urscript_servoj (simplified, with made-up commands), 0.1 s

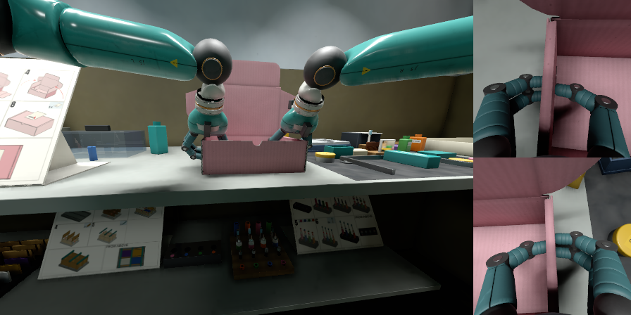R joints 104 65 -70 106 -126 69 -24, 654 -148 33, 62 7 -78, 12 -99 0, 4, tips 0 -12 128, 12 9 130, -12 9 130. L joints 116 48 -80 101 -121 89 -3, 613 85 24, 52 18 -84, 15 -98 -12, 5, tips 0 11 127, 12 -12 129, -12 -11 128. Torso joints 338. Base. Head 0 12. Camera 182 0 113, 98 0 -20, 0 -100 0
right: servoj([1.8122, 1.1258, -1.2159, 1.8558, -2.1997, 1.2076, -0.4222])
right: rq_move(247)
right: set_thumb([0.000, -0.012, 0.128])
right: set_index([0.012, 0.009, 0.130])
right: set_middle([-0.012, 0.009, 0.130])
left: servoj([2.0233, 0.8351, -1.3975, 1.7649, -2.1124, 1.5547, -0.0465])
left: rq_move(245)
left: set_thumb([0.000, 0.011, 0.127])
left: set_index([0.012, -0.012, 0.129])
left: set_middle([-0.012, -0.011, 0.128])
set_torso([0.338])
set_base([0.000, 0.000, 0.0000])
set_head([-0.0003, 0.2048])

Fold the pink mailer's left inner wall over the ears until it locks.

right: servoj([1.8059, 1.1221, -1.2209, 1.8510, -2.2030, 1.2037, -0.4216])
right: rq_move(255)
right: set_thumb([0.000, 0.000, 0.121])
right: set_index([0.012, -0.002, 0.122])
right: set_middle([-0.012, -0.002, 0.123])
left: servoj([2.0268, 0.8322, -1.3967, 1.7599, -2.1107, 1.5556, -0.0511])
left: rq_move(255)
left: set_thumb([0.000, 0.000, 0.122])
left: set_index([0.012, 0.000, 0.123])
left: set_middle([-0.012, 0.000, 0.124])
set_base([0.000, 0.000, 0.0003])
set_head([0.0025, 0.2048])
